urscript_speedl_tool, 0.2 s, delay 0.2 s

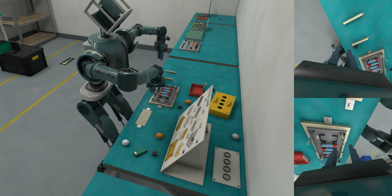R 61 732 1136, -1 90 43, -100 2 -5, 36. L 115 676 1519, 1 100 -1, 55 -1 -84, 24. Base. Camera 826, 1 57 82, 100 -2 0

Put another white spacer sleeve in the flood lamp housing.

speedl(in_tool([0.007, -0.110, -0.046, 0.50, -0.03, 1.03]), a=5) # right
rq_move(171) # right
speedl(in_tool([0.000, 0.000, 0.000, 0.00, 0.00, 0.00]), a=5) # left
rq_move(199) # left
set_base([0.000, 0.000, 0.00])
